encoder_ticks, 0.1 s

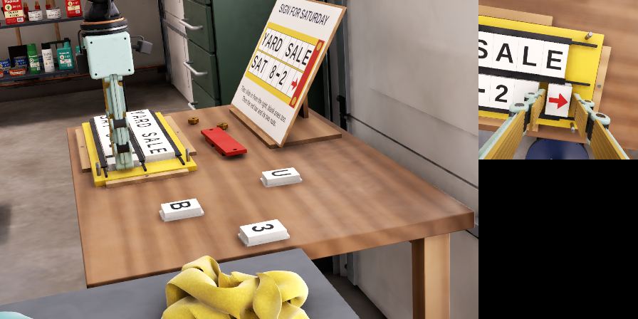R joints -8 41 120 -1 19 8, 675 91 41, 0 0 -100, 1 -100 0, 54. Torso joints 69. Camera 587 -1341 456, 21 93 -30, 96 -25 -9
1955,2511,3419,2042,2263,2143,54,69

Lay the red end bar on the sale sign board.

1959,2497,3419,2043,2277,2138,54,69
